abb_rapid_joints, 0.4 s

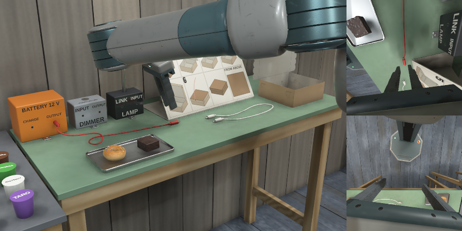R joints 108 12 -80 126 -68 90 -64, 362 21 332, 0 0 -100, 0 100 0, 128. L joints 75 33 -81 73 91 -75 -49, 728 184 79, 2 -31 -95, 100 7 0, 27. Torso joints 729. Base. Camera -399 702 522, 84 -40 -36, -43 -90 -2
T_ROB_R: MoveAbsJ [107.8,11.8,-80.3,125.9,-68.3,90.4,-64.4], vmax, fine, tool0;
T_ROB_R: g_MoveTo 128.0;
T_ROB_L: MoveAbsJ [75.0,33.3,-80.6,72.7,91.1,-75.0,-49.4], vmax, fine, tool0;
T_ROB_L: g_MoveTo 27.3;
Set_torso [728.5];
Set_base [0.0,0.0,0.0];

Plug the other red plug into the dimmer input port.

T_ROB_R: MoveAbsJ [107.7,11.9,-80.3,125.9,-68.3,90.4,-64.4], vmax, fine, tool0;
T_ROB_L: MoveAbsJ [74.0,32.6,-80.8,71.8,90.6,-74.0,-49.6], vmax, fine, tool0;
